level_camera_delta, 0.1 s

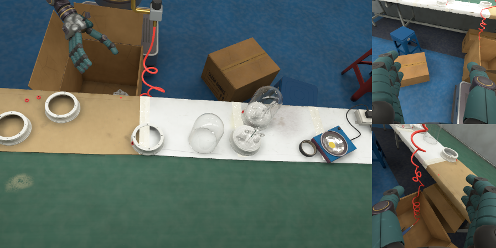R -239 1235 1063, 64 45 -61, -55 -29 -79, 187, tips 0 -109 232, 37 106 235, 0 106 235, -37 106 235. L 369 1197 1888, 25 52 -82, -95 -3 -32, 202, tips 0 120 232, 37 -117 234, 0 -117 234, -37 -117 234. Camera 2091, 14 86 50, 99 -16 0

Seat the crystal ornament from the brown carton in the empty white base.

R506548523514495510485t500507499i500489499m500489499r500489499 L499500499500500500500
